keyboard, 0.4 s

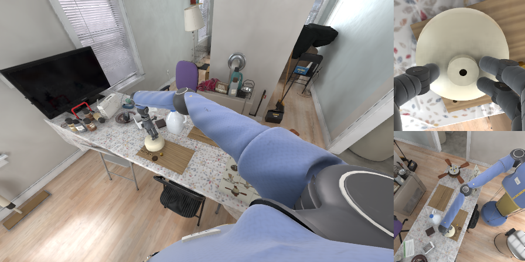R -375 830 749, 0 100 -1, 72 -1 -70, 49, tips 0 -37 176, 15 35 178, -15 35 178. Base. Head -23 46. Camera 1700, 0 72 69, 100 0 0

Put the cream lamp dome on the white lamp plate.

> f3 x11 thumb 0 8 0 index 0 -8 0 middle 0 -8 0
